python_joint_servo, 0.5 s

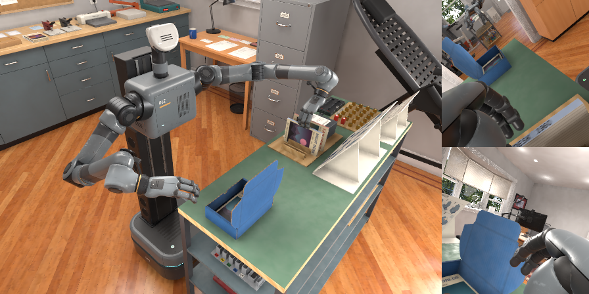R joints -6 51 26 126 96 -61 -5, 508 -293 1055, 25 57 -78, 79 35 50, 62, tips 17 7 123, 27 86 125, 6 86 124, -16 86 121. L joints 52 78 -33 71 121 -101 -81, 548 434 1017, 0 -1 -100, 4 100 -1, 28, tips 17 -24 124, 25 -68 125, 6 -69 125, -15 -69 121. Torso joints 621. Base. Camera 1074 -770 1786, -53 61 -59, 75 67 1
right.servo_j([-0.097, 0.886, 0.451, 2.203, 1.681, -1.063, -0.085])
right.gripper.move(0.062)
right.move_thumb(0.017, 0.007, 0.123)
right.move_index(0.027, 0.086, 0.125)
right.move_middle(0.006, 0.086, 0.124)
right.move_ring(-0.016, 0.086, 0.121)
left.servo_j([0.900, 1.355, -0.573, 1.238, 2.111, -1.761, -1.413])
left.gripper.move(0.028)
left.move_thumb(0.017, -0.024, 0.124)
left.move_index(0.025, -0.068, 0.125)
left.move_middle(0.006, -0.069, 0.125)
left.move_ring(-0.015, -0.069, 0.121)
torso.move(0.621)
base.move(0.000, 0.000, 0.000)

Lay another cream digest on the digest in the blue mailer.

right.servo_j([-0.098, 0.886, 0.453, 2.203, 1.682, -1.063, -0.085])
right.move_index(0.027, 0.085, 0.125)
right.move_middle(0.006, 0.085, 0.125)
left.servo_j([0.845, 1.339, -0.577, 1.250, 2.096, -1.713, -1.444])
left.gripper.move(0.008)
left.move_thumb(0.017, -0.033, 0.124)
left.move_index(0.024, -0.056, 0.125)
left.move_middle(0.006, -0.057, 0.125)
left.move_ring(-0.014, -0.060, 0.121)
